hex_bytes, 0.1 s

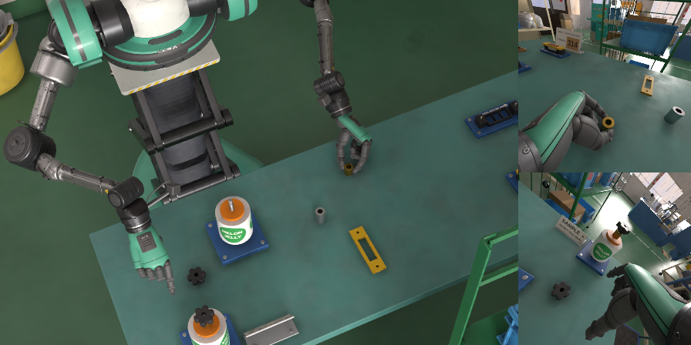R -336 1703 908, 0 100 0, 41 0 -91, 73, tips 15 -13 123, 16 106 123, 6 44 74, -10 40 66, -22 39 60. L 116 1794 1242, -25 74 -62, -93 0 37, 8, tips 15 -30 124, 16 -63 125, 6 -43 72, -10 -40 64, -21 -39 58. Base. Camera 1813, -5 82 57, 100 7 0

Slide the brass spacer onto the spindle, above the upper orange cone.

8008008008008008003F8800800800800800800800800800800800800800800800800800800800800800FFF8008008007FA80E7FC8007FF7F08008017EF80A7F27E3800800800
